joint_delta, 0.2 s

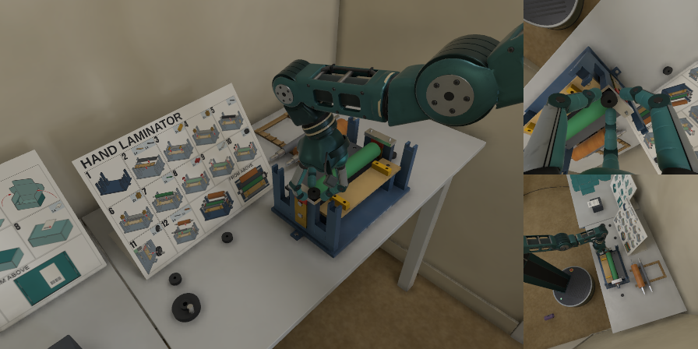R joints -39 46 35 -7 -113 -13, 460 301 157, 8 11 -99, 63 77 14, 32, tips 0 -25 152, 21 12 152, -21 12 153. Torso joints 828. Base. Camera -73 472 695, 75 -9 -66, -18 -98 -7

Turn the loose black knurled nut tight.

R504505489529501555491t500503500i496497500m504497500 B500500500
